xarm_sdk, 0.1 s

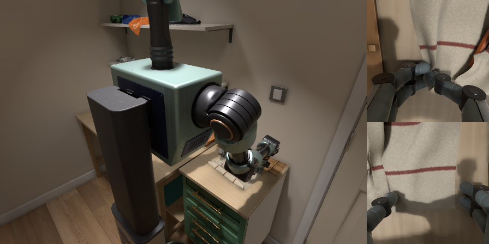R 542 -113 19, 1 22 -97, 100 -3 1, 86, tips 0 -52 145, 12 51 147, -12 51 146. L 568 101 16, 1 -5 -100, -100 1 -1, 0, tips 0 5 142, 12 -5 144, -12 -5 145. Base. Camera -307 -472 816, 60 65 -48, 72 -69 -3
right.set_servo_cartesian([542.1, -113.1, 18.9, 179.5, -12.9, 88.7])
right.set_gripper_position(582)
right.move_thumb(0.0, -52.3, 145.4)
right.move_index(11.5, 51.3, 146.6)
right.move_middle(-11.5, 51.1, 146.4)
left.set_servo_cartesian([568.4, 101.4, 15.5, -179.2, -2.9, -90.6])
left.set_gripper_position(0)
left.move_thumb(0.0, 4.8, 142.3)
left.move_index(11.5, -5.2, 144.4)
left.move_middle(-11.5, -5.2, 144.6)
base.move(0.0, 0.0, 0.0)

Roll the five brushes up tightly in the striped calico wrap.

right.set_servo_cartesian([540.6, -113.2, 17.8, 179.7, -12.9, 88.6])
right.set_gripper_position(558)
right.move_thumb(0.0, -49.8, 145.4)
right.move_index(11.5, 48.8, 146.6)
right.move_middle(-11.5, 49.1, 146.4)
left.set_servo_cartesian([568.6, 101.4, 15.0, -179.3, -2.9, -90.6])
left.move_thumb(0.0, -12.3, 132.0)
left.move_index(11.5, 9.6, 136.8)
left.move_middle(-11.5, 9.9, 137.3)
